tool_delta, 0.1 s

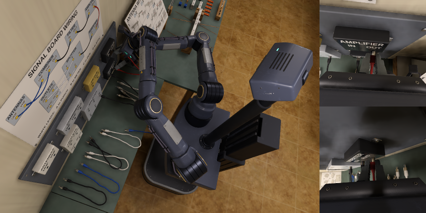R -86 1019 679, -76 52 -39, 20 77 61, 12. L -82 871 680, -60 77 20, 32 0 95, 12. Base. Camera 1985, 14 91 40, 99 -15 0

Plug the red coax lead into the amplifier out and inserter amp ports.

R507500505500502500488 L508501507500502500488 B500500500
